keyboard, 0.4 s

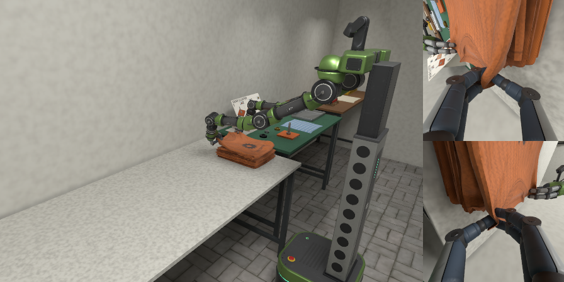R 218 758 2149, -59 60 -53, -24 -76 -60, 0, tips 0 -6 140, 12 8 144, -12 8 144. L 67 756 1962, 34 61 71, -51 76 -41, 0, tips 0 5 141, 12 -9 145, -12 -6 144. Base. Camera 1670, 1 36 93, 100 -3 0

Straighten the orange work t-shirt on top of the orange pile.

R> f21 w1 L> f21
